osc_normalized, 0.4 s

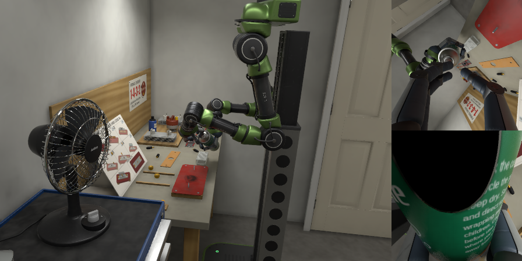R 262 -65 115, 45 31 -84, 86 -41 30, 2, tips 0 -8 140, 12 12 140, -12 11 141. L 294 65 225, -22 -83 -50, 77 17 -61, 14, tips 0 16 145, 12 -15 146, -12 -15 147. Base. Camera 139 1495 700, 10 -95 -30, -99 -12 4

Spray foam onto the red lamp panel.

[0.003, 0.000, -0.005, -0.005, 0.003, -0.001, 1.00, 0.000, 0.000, 0.000, 0.000, 0.000, 0.000, 0.000, 0.000, 0.000, 0.002, -0.004, -0.001, 0.000, 0.000, 0.000, 0.78, 0.000, 0.000, 0.000, 0.000, 0.000, 0.000, 0.000, 0.000, 0.000, 0.000, 0.000, 0.000]
